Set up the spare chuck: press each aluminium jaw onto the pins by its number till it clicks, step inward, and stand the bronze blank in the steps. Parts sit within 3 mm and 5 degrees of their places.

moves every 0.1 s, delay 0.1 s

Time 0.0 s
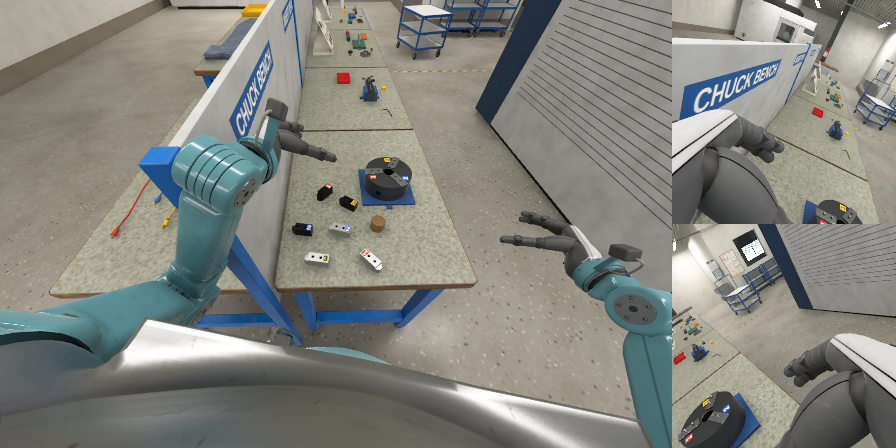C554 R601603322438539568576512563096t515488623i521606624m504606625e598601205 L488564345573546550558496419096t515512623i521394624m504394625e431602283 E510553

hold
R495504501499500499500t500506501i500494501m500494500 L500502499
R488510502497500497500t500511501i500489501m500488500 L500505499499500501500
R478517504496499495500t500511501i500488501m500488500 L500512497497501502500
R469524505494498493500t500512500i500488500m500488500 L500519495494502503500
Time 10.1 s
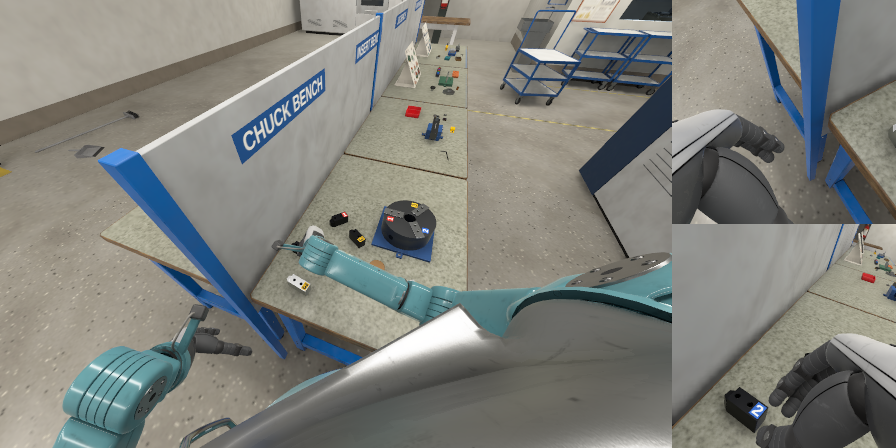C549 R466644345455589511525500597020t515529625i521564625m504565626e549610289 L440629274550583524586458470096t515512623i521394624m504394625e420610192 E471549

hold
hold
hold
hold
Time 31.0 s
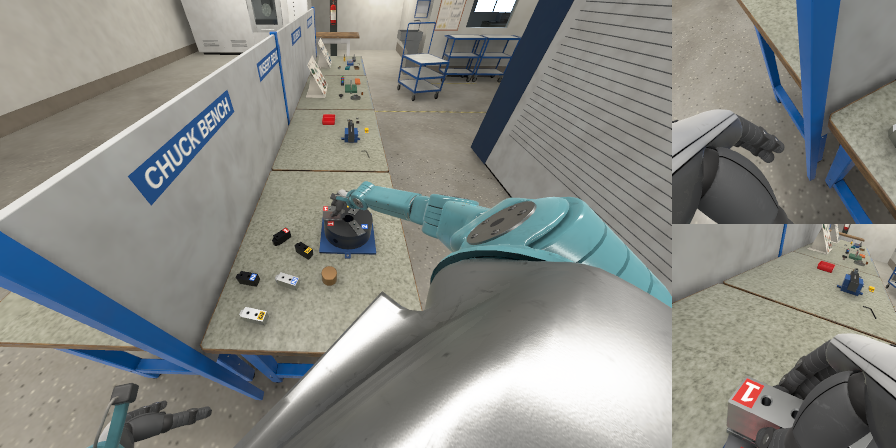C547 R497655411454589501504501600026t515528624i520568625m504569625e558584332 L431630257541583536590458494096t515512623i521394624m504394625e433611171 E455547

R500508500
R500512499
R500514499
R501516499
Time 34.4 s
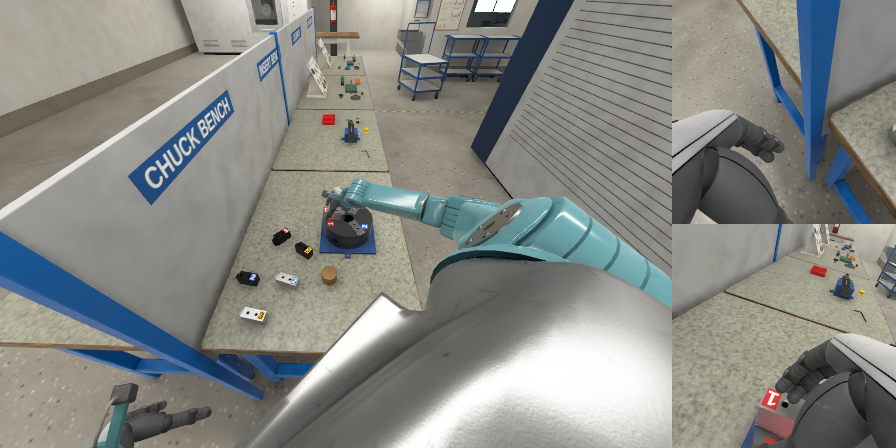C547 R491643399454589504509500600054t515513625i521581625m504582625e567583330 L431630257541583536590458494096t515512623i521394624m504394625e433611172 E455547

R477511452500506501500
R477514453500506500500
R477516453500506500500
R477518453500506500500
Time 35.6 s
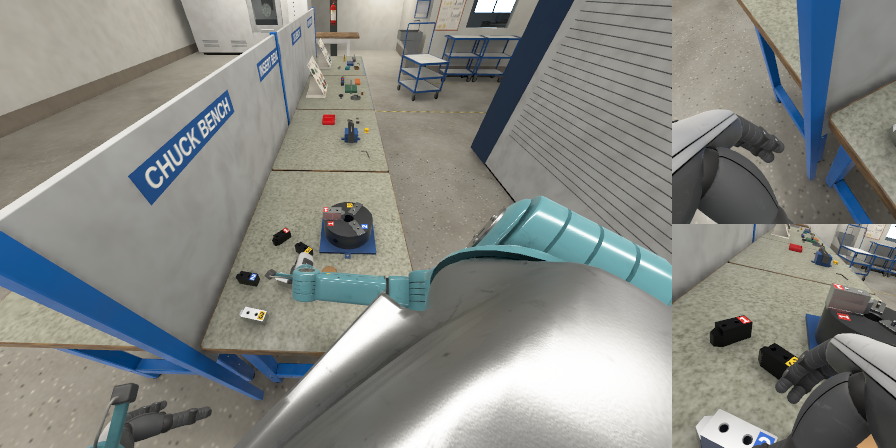C547 R464666348455588515532500595054t515513625i521581625m504582625e549610302 L431630257541583536590458494096t515512623i521394624m504394625e433611172 E455547

R497506500
R498502500
hold
R500500500
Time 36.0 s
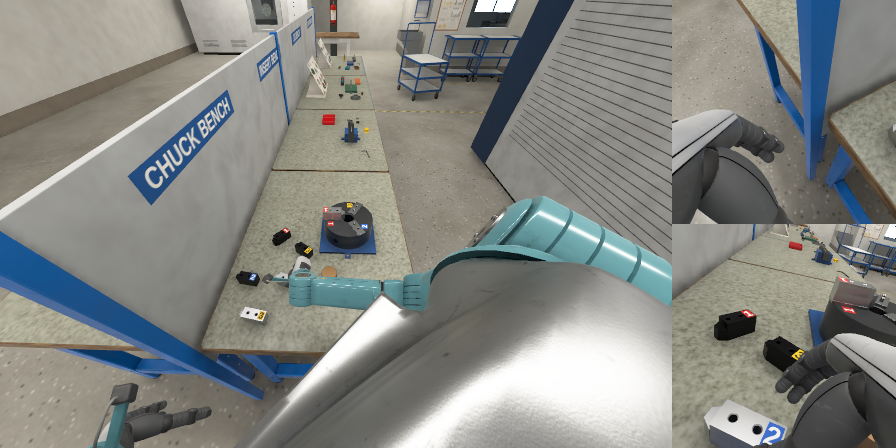C547 R463668347455588515532500595054t515513625i521581625m504582625e546611300 L431630257541583536590458494096t515512623i521394624m504394625e433611172 E455547

R500502500t500501500
R497508502i500499500m500498500
R492515503499501501500t500503500i500497500m500497500
R489521504t500504500i500498500m500499500
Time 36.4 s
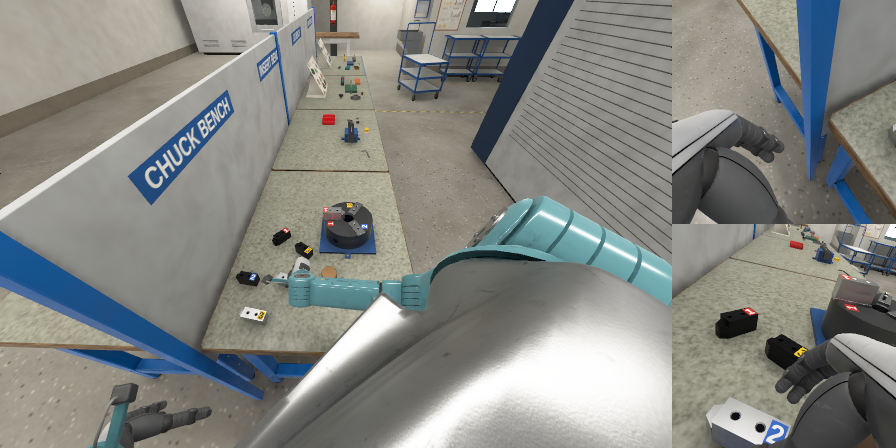C547 R462670348455588515532500595052t515513625i521581625m504581625e545611300 L431630257541583537590458494096t515512623i521394624m504394625e433611172 E455547

R489522504500500500500t500509499i500495500m500498500
R491518503t500503500m500496500
R494513502t500504500i500496500m500497500
R496508501t500500501
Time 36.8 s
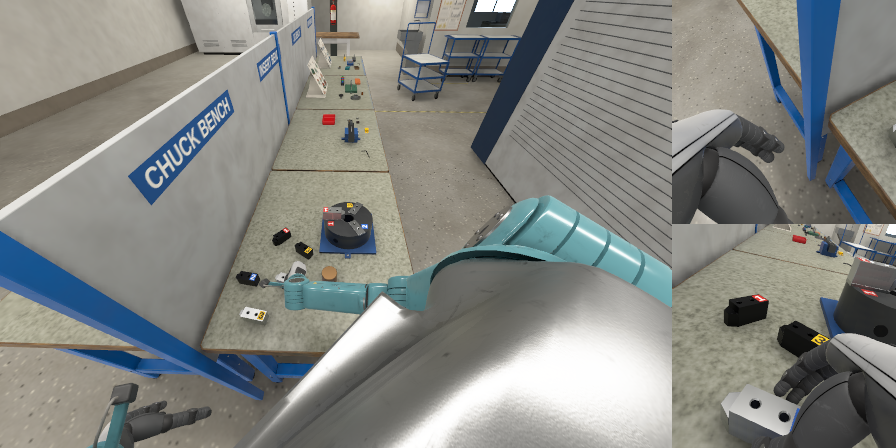C547 R458679349455588515532500595042t515519624i521576625m504577625e538611299 L431630257541583536590458494096t515512623i521394624m504394625e433611172 E455547

R498504501t500506500i500493500m500494500
Rt500506500i500489500m500489500
Ri500495500m500489500
R500500500t500504500i500497500m500495500
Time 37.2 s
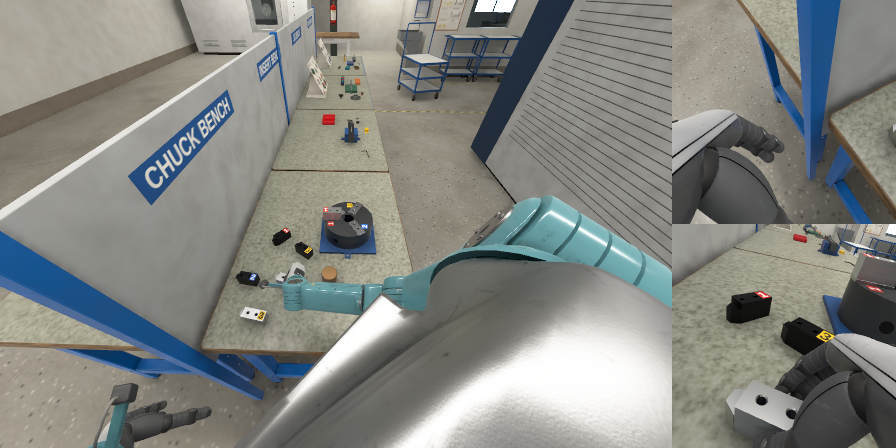C547 R457680350455588515532500595030t515524625i521569626m504569625e535611299 L431630257541583536590458494096t515512623i521394624m504394625e433611172 E455547

Rt500504499i500496499m500500499
Rt501512497i500492498m500498498
Rt501518495i499488497m500495498
Rt501518495i499487496
Rt501518495i499486496m501493498
R500499500
R502491501t502518495
R506481504500502500500m500494498e511498506
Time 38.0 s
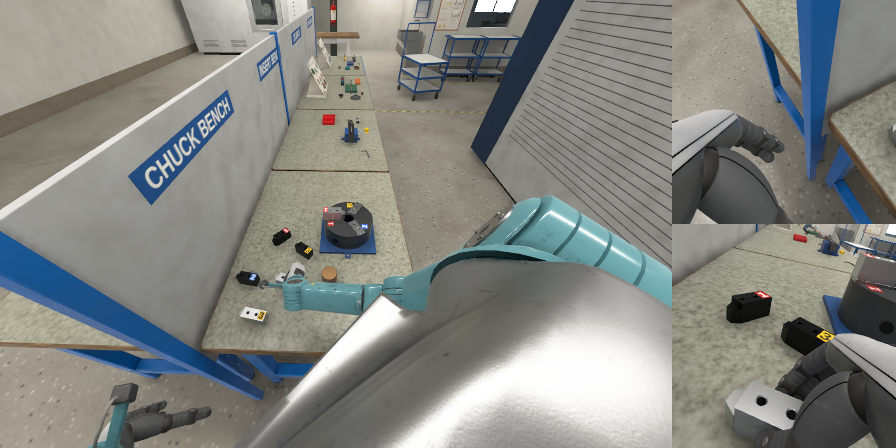C547 R457680349455588515532500595027t515526624i521567625m504568625e535611299 L431630257541583536590458494096t515512623i521394624m504394625e433611171 E455547

R516474512500506500500e518497509
R526471519500509500500e522496510
R534470525500511500500
R536470528500512500500
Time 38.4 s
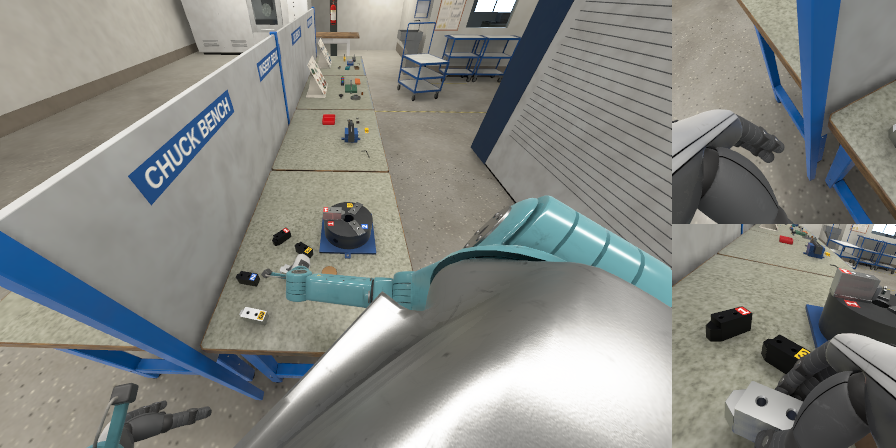C547 R463671354456588518539500592027t515526624i521567625m504568625e542610302 L431630257541583536590458494096t515512623i521394624m504394625e433611171 E455547

R538473529500513500500
R539474529500514500500
R540475529500514500500e519492511
R539475530501514500500e518490513
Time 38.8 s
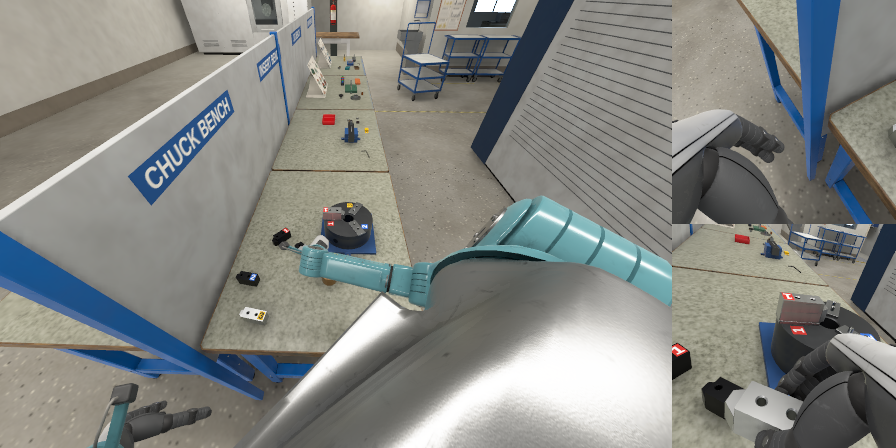C547 R479659366460588526556501583027t515526624i521567625m504568625e551608305 L431630257541583536590458494096t515512623i521394624m504394625e433611171 E455547

R539477530501514500500e516490512
R540479530500514500500
R541481531500514500500
R541483531500514500500
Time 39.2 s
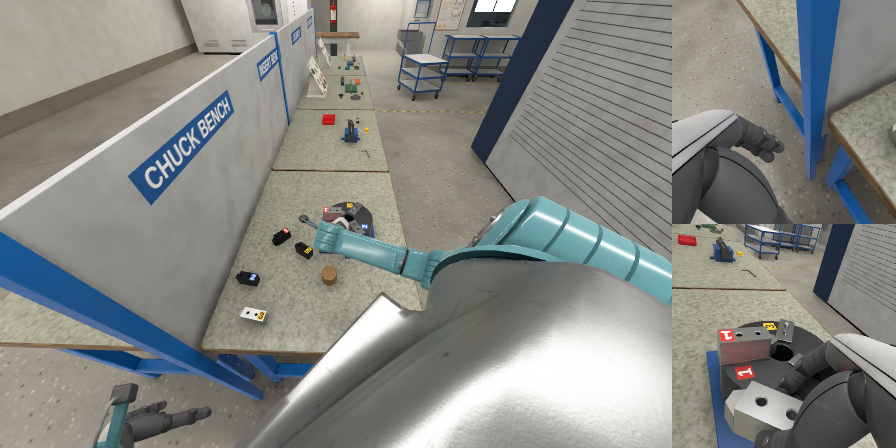C547 R496650379466588534572501570027t515526624i521567625m504568625e558604310 L431630257541583536590458494096t515512623i521394624m504394625e433611171 E455547

R541487531500514500500e508490511
R539493529500514499500e506491511
R531503524501511499500
R522513517500508500500
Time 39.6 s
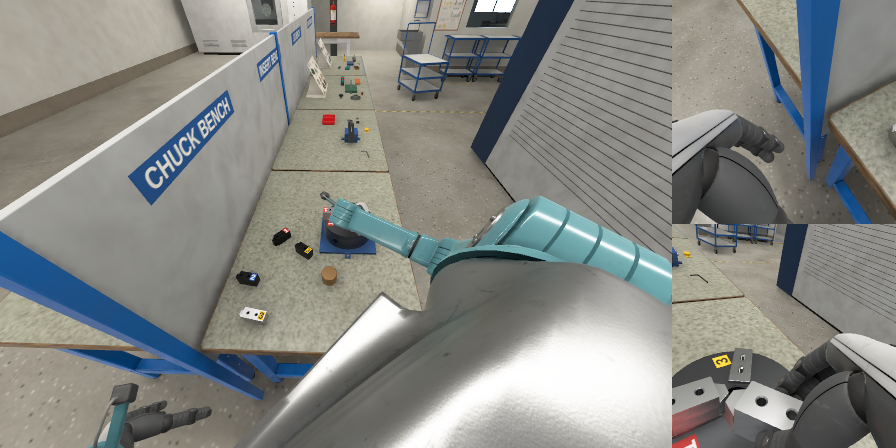C547 R514645393474588540584501554027t515526624i521567625m504568625e562600314 L431630257541583537590458494096t515512623i521394624m504394625e433611171 E455547

R512515509
R504513502500502500500
R501507499
hold
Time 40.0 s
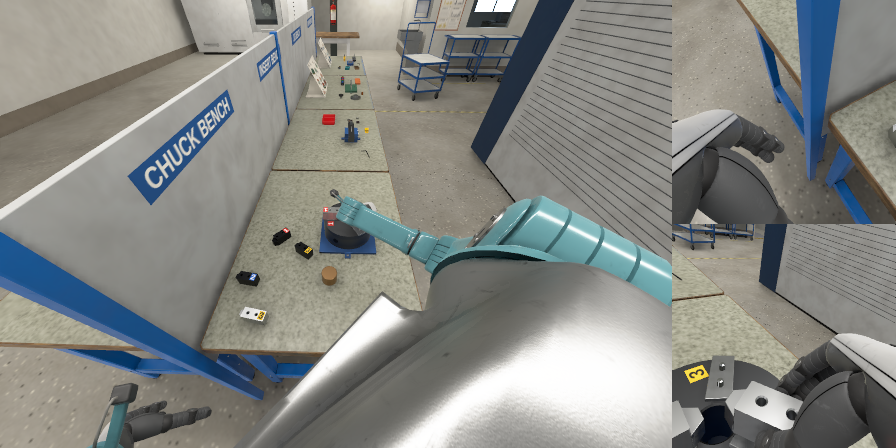C547 R520650397477588542588501547027t515526624i521567625m504568625e561600315 L431630257541583536590458494096t515512623i521394624m504394625e433611171 E455547

R500499500
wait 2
R499502500499501500500
R498504500498502500500t503518495i500488497
R499506500
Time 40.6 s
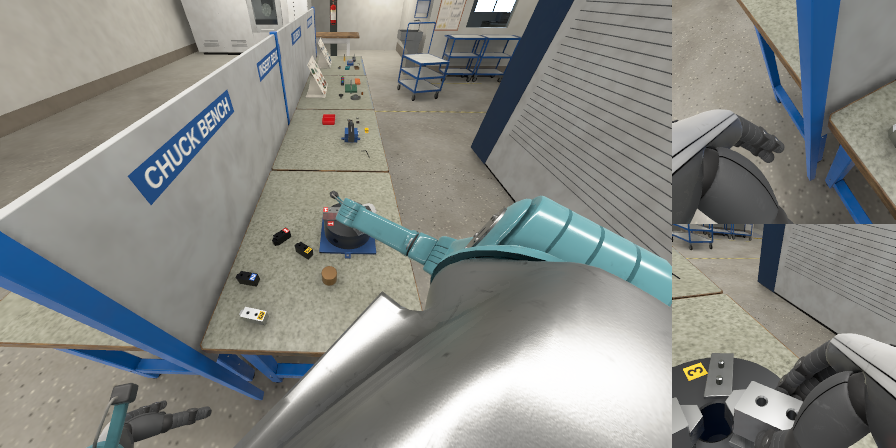C547 R520651397477588542588501547027t515526624i521567625m504568625e560601315 L431630257541583536590458494096t515512623i521394624m504394625e433611172 E455547

R500508500t504521494i499486496m500493498
R500508499t504531488i499478492m500490496
R500507499t504534487i499477492m500489496
R500510500t504534486i499476491m501488496
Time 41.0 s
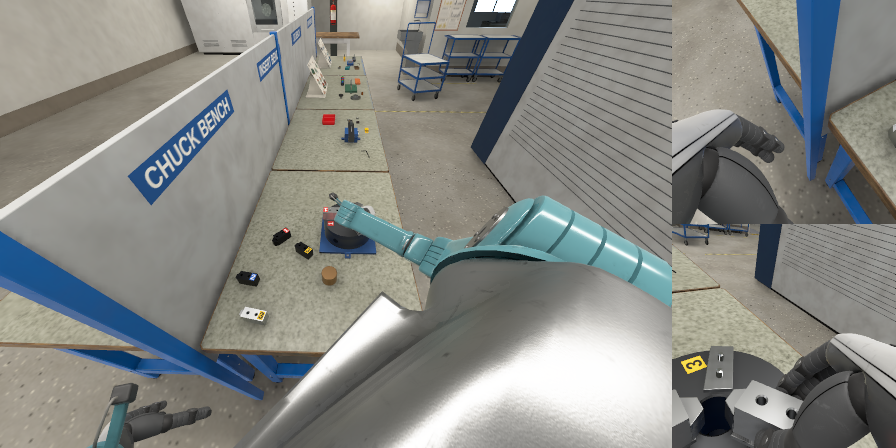C547 R520654398477588541589502545026t516526624i521567625m504568625e558601315 L431630257541583537590458494096t515512623i521394624m504394625e433611172 E455547

R500509501
R500510500
R500513500
R500515500
